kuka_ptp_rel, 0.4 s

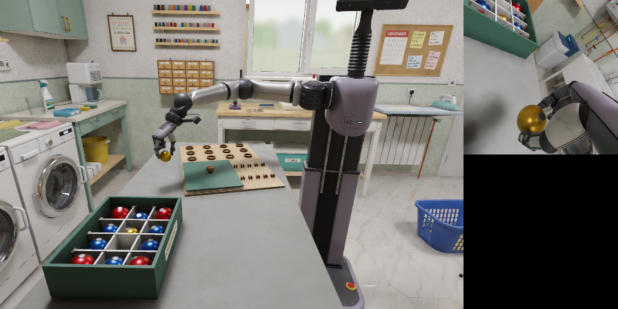R joints 71 102 98 65 -80 -45 -1, 341 -685 1002, 1 1 -100, 80 -60 0, 23, tips 12 14 104, 12 64 105, 5 36 58, -8 35 51. Torso joints 826. Base. Camera 1156 -322 1315, -93 -14 -34, -15 99 2

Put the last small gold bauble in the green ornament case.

PTP_REL {A1 0.01, A2 0.08, A3 -0.02, A4 0.08, A5 0.04, A6 0.02, A7 -0.02}
GRIP(8.8)
SET_base({forward 119.9, left 15.9, turn_left 0.04})
